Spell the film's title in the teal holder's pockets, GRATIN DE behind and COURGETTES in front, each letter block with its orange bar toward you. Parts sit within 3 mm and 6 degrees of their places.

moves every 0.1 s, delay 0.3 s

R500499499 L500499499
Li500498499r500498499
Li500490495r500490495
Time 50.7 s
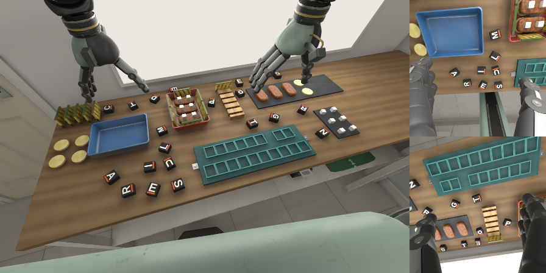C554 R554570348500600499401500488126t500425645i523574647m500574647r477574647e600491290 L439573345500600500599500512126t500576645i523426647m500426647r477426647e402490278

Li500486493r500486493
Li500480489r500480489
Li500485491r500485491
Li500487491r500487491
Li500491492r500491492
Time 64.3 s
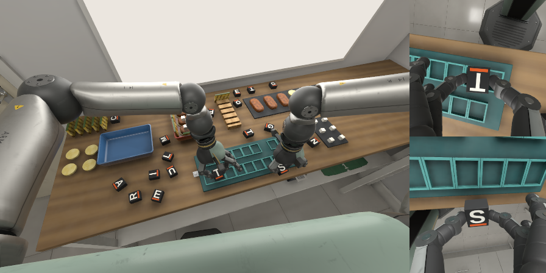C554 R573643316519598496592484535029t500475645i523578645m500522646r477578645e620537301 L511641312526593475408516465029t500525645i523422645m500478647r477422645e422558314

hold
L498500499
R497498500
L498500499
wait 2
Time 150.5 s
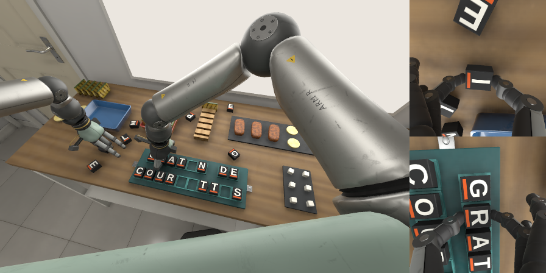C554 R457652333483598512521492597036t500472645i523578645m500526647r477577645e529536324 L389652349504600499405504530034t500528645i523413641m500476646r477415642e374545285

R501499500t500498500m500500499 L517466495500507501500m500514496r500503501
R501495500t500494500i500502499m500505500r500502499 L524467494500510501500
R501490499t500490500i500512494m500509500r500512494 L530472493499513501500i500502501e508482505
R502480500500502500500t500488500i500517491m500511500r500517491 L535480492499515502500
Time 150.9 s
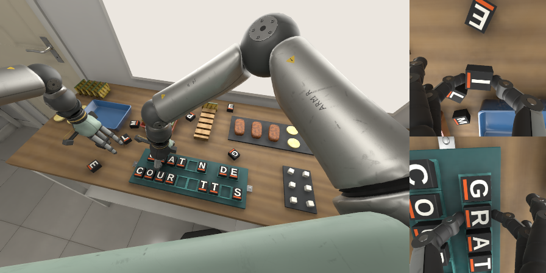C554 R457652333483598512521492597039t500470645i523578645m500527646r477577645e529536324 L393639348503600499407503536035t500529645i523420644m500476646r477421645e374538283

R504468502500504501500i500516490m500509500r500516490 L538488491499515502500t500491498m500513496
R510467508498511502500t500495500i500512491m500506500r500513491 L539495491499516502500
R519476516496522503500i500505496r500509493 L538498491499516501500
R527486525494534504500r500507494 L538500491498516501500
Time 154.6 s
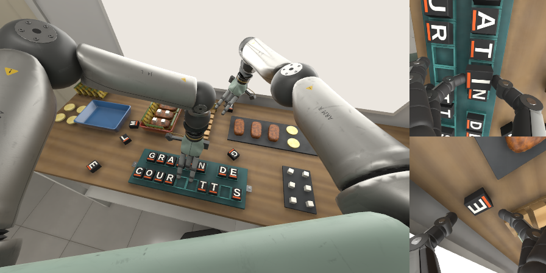C554 R536648411481598510432495427064t500459645i523602629m500540646r477603629e552560329 L486643326485598490522513597035t500528645i523422645m500476646r477422645e436534314

R499511493501497499500t500510500m500490500 L502512498500501501500
R499510494501498500500t500512500m500489500 L500508499
R500508494500499500500t500501500m500499500 L501504500
R499505495t500508499i500499501m500488498r500498502 L502502500501500499500
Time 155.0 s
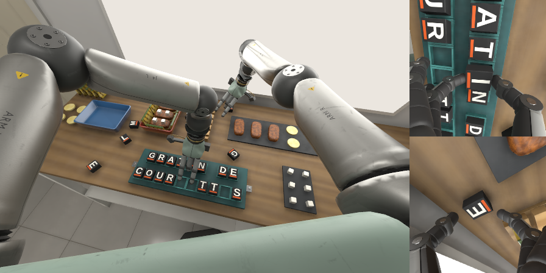C554 R536651410482598511434496425053t500463645i523602629m500534647r477603629e553562329 L487647326484598490522513597035t500528645i523422645m500476646r477422645e438537314

R499502496t500517495i500498502m500474491r500494505 L499504499503500494500
Rt500527491i500496504m500461483r500494505 L495506498505500489500
Rt500525491i500494505r500494505 L496504498504499491500
Ri500494505m500468486r500494505
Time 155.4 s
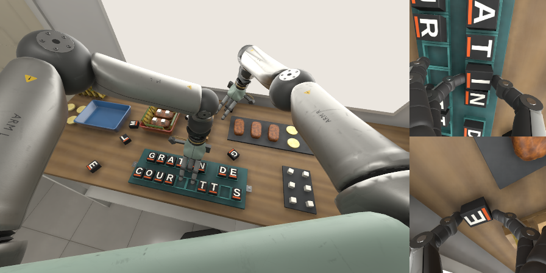C554 R536655410482598510435496424036t500471644i523602630m500524645r477601631e552564329 L487649326487599492523511597035t500528645i523422645m500475646r477422645e436539315

Rt500522493i500494505m500470488r500494505 Lt500491498m500515496
Rt500520494i500493505m500473490r500493505
Rt500519495i500493504m500474491
Rt500517495i500493504m500475491
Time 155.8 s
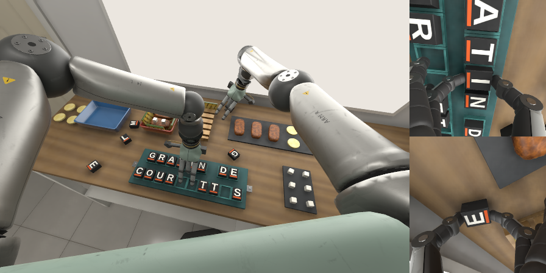C554 R536655410482598510435496424034t500472644i523595635m500524645r477594637e552564328 L487650326495600495523506597035t500528645i523422645m500475646r477422645e430540314

R499494496t500516496i500493504m500476492r500497502 L499500499t500496499m500507498
R499485496t500515496i500493504m500478493r500496502 L499501499t500499500m500501500
R500474495t500514496i500493504m500479493r500497502e517483503 Lt500501500m500499500
R500465492t500513496i500493503m500480493r500498501e530475503 Le503499500
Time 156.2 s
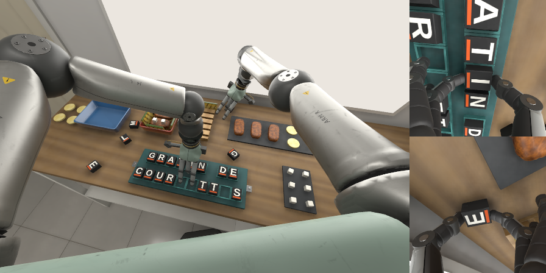C554 R536654410482598510435496424034t500472644i523587640m500525646r477588640e552564329 L486650326495600495523506597035t500528645i523422645m500475646r477422645e429539314

R500465484500499500500i500495503m500481494r500498501 Lt500502500m500500499
R498471474499498500500t500512497r500499501 L500498498m500499500
R495481463498497499500r500498501 L500496499t500506500i500498499m500495500r500498499
R492490453498495499500r500499500 L499493499t500509500i500487493m500491500r500488494
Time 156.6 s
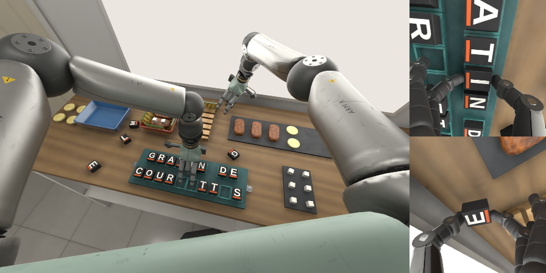C554 R536642408482598511435496424035t500472644i523579644m500525646r477585642e566554329 L486651326495600495523506597039t500530645i523422645m500473646r477422645e430539314

R490497447498495499500m500482495r500502499e538493490 L497487499500501500500i500486492m500491500r500486492
R491500445498495499500t500512497r500500499e531493489 L494479499i500486492r500486492
R491500444498495499500r500499500 L483477499500502500500i500487491r500487491
R491499444497495499500t500511497r500499500e521493491 L467482499500504499500t500501500i500489492r500489492
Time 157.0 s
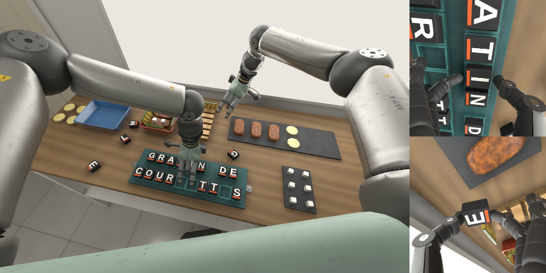C554 R533636390483598508439496421035t500472644i523578645m500525646r477584643e586550324 L486647326495600495523506597052t500536645i523413641m500466646r477413641e429537314

R490499445497495499500m500483495r500497501e516491493 L451491499500507499500r500492494
R490499445497495499500r500496502e513497493 L439497500500508499500i500496496
R491500445497495499500e511499494 L434499500500509499500r500498498
R493501445497495499500t500510497m500484495r500496502e510499495 L433501498500509500500i500496497
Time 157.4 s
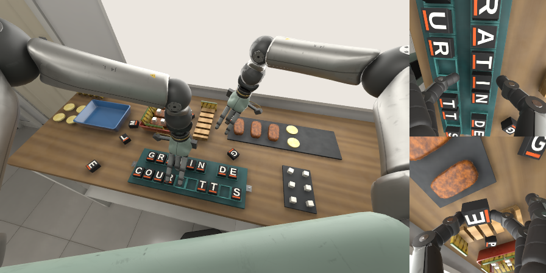C554 R529637367484599504445495417035t500472644i523578645m500525646r477583643e597547320 L473641326495600496529506595057t500538645i523400632m500464646r477399631e416531310

R492498447498495500500e505491496 L434498500500509500500i500498498
R493500447498495499500e502493498 L434499499500509500500i500496497r500497497e450507467
R493500445497495499500e500499499 L433500499500509499500r500497497e450515463
R492499447497495499500e499501501 L433500499500509499500i500499499e455516462
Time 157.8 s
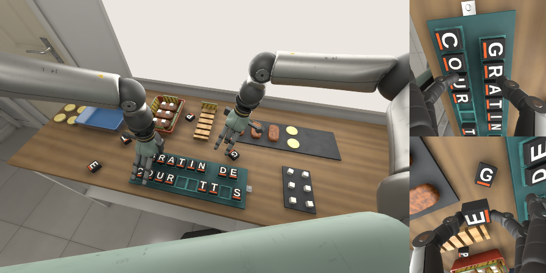C554 R526638343485599500451493413035t500472644i523578645m500525646r477578645e602546317 L445641327496600496542505591057t500538645i523399631m500463646r477400631e394528299

R492500446497495499500e496502503 L432500500500509500500
R493503446497495499500e491505505 L433500500500509500500i500499499
R494507449498496500500e489507507 L436502500500509500500e475511468
R494512455498496500500 L440507500500509500500e481514476
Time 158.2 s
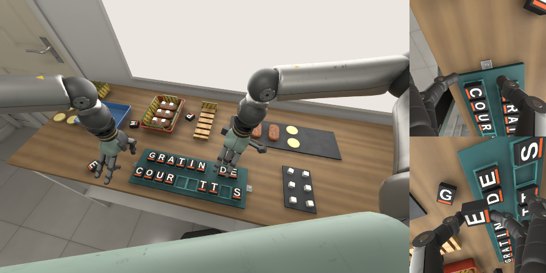C554 R523636321487599496457491410035t500472644i523578645m500525646r477578645e602545317 L416640327497600496554505584057t500538645i523399631m500463646r477399631e374533282

R496515463498497500500 L448513499500507501500e487515483
R497512476498498500500 L465513500500505501500e492515490
R499507487 L482508500e495511494
R501503495
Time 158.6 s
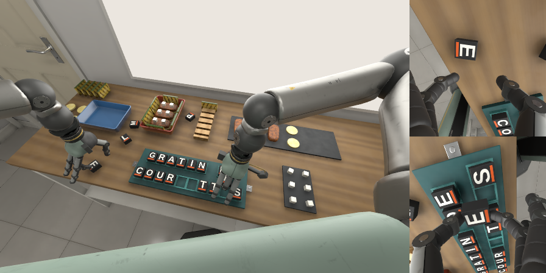C554 R520642301488599493462489408035t500472644i523578645m500525646r477578645e597549321 L389644327498600496564504577057t500538645i523399631m500463646r477400631e365539270

hold
L502498499501501500500
hold
L501499499500500500500
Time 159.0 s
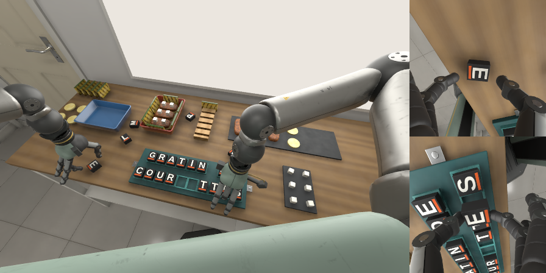C554 R520643298488599492463488408035t500472644i523578645m500525646r477578645e596551321 L384646328497600496565505576057t500538645i523399631m500463646r477400631e364541269

L501499499
hold
L503499499
hold
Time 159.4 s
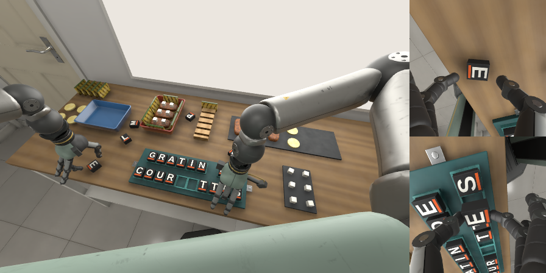C554 R520643298488599491463488408035t500472644i523578645m500525646r477578645e596551321 L384646328497600497566504575057t500538645i523399631m500463646r477400631e363541268

hold
hold
R501507499500499499500 L500505499t500497500m500503500r500498498
R501514500499499499500 L500510498500499500500t500493500m500506500
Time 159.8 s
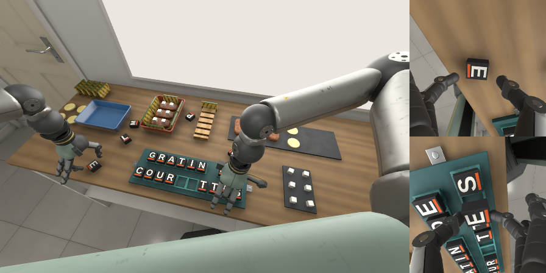C554 R520643298488599491463488408035t500472644i523578645m500525646r477578645e596551321 L385646327497600497566504575057t500538645i523399631m500463646r477400631e363541268

R501513500 L500512498t500490500m500510500
R501508500 L500511499t500499500m500501500
R500504501 L501509498t500492499i500500499m500512498r500499499
R499502502501500501500 L501505499t500499500i500498498m500501500r500497497
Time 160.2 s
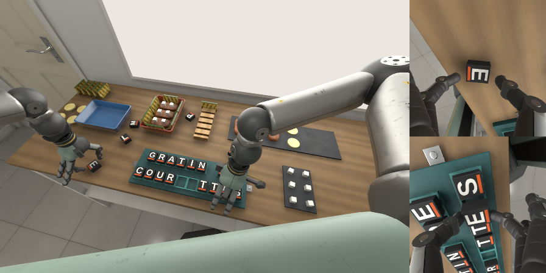C554 R520648298489599490464487408035t500472644i523578645m500525646r477578645e595554322 L385650327497600496565504576047t500534645i523399631m500468646r477400632e364543269

R501504499505500505500 L501502499t500495500i500498498m500504500
R504507496508500508500 L501501499t500496499m500505499r500497497
R504505497507500506500t500511497m500482494 Lt500487496i500500499m500519494r500499499
Lt500479493i500503503m500530488r500503502
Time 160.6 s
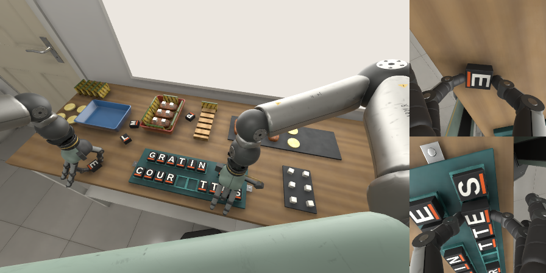C554 R520650299486599493464489407035t500473644i523578646m500525646r477578645e597556321 L385653327497600496565504576039t500530645i523400632m500473646r477401632e364544270

Li500506505r500505504
Lt500481494i500506504m500527490r500505504
L500499499t500483495i500506504m500525491r500504502
Lt500484495i500504503m500523492r500503502
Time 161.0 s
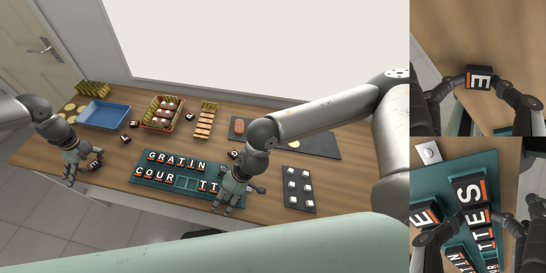C554 R520651298481598499465492407035t500472644i523578646m500525646r477578645e600558319 L384653327497600497565504576034t500527644i523404635m500476645r477406637e364544270

R501500499t500505499m500490498 L501495499t500486496i500507504m500521493
R501501499t500501500m500499500 L502489499i500506504m500520494r500505503
Rt500499500m500501500 L507482498500499501500t500487497i500503502r500504502
L515475497500498501500i500503502m500519494r500503502
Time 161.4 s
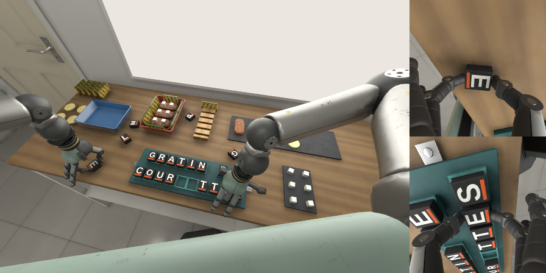C554 R520651298481598499465492407035t500472644i523578646m500525646r477578645e600558319 L384653327497600496565504576034t500527644i523410639m500476646r477410639e364544270

Rt500499500m500500499 L526474495500497501500t500488497i500501500r500503502
R501499499t500498500m500501500 L538477492499495501500r500504502
R501497499t500494500i500502499m500505500r500502499 L546485491499494502500m500518495r500501500
R501493499t500490500i500513493m500509500r500513493 L551492490499493502500t500489497i500503501m500517495r500501500
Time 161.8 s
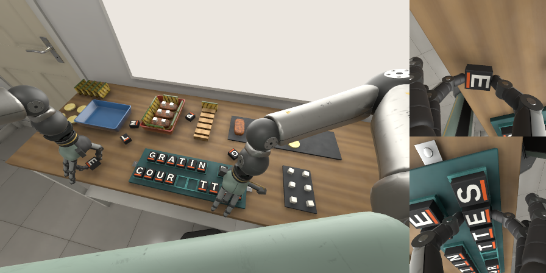C554 R520651298481598499465492407039t500471644i523578645m500528646r477578645e601558318 L391644326496600497563505578034t500528644i523415643m500475646r477414642e364541269

R501487500500501500500i500514492r500514492 L552498489499493502500i500504502r500502501
R501480501499503500500t500495500i500514492r500514492 L552499489499493502500i500505502m500516495r500504502e523493532
R502478506497510500500i500511492r500513491 L553499489499493502500t500490497i500505502e530488536
R505483513495520500500i500510492r500511491 L552499489499493502500e534490536
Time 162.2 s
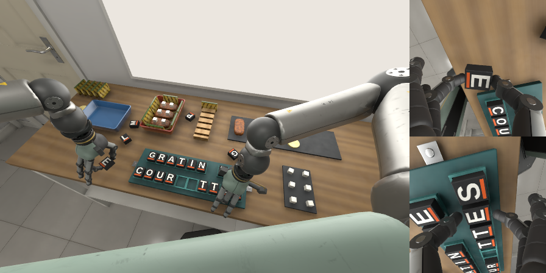C554 R520649298482598499464492407053t500464644i523587641m500534646r477587641e600556319 L411640322494600495555508583035t500528644i523418643m500475646r477417643e369539278

R508490521492531500500i500508493 L553499489499493502500e536496535
R509496528490540500500r500505496 L553499490499493501500r500501500e539492533
R510499531489544499500i500503497 L551499490499493501500e543492531
R510500531488545499500 L550499489499493502500r500502500e544498529
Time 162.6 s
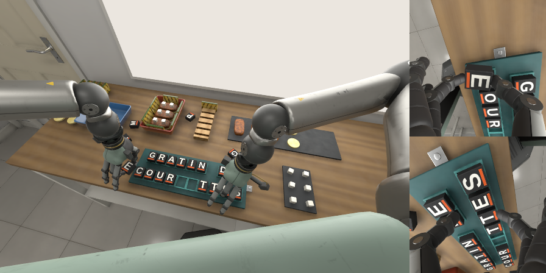C554 R522642304481598497439486422056t500462644i523599632m500536646r477600631e605551316 L434640317490599493546511588035t500528644i523422645m500475646r477420645e383535293

R510499531488546498500 L552500489500493502500e548495527
R510499531489545497500 L551500489500493502500e551491523
R510499531489545497500 L550499489499494502500e551498520
R510500531488546497500 L551500489499493502500e550507518
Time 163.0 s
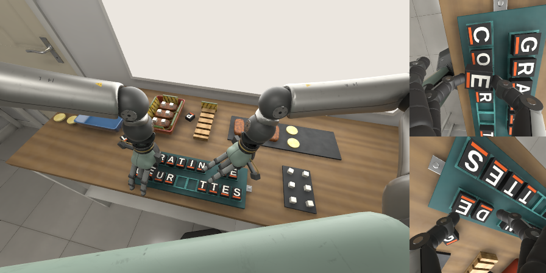C554 R526642318480598493404479481056t500462644i523602629m500536646r477603629e610551312 L456640313488599491536512593035t500528644i523422645m500475646r477423645e403532305

R509504530488544497500 L547502491500493502500e545510514
R508510528489541497500 L542505491500495501500e543507509
R506513523491534497500 L532505493500496501500e536500505
R504512515494524497500 L520503495e525497502
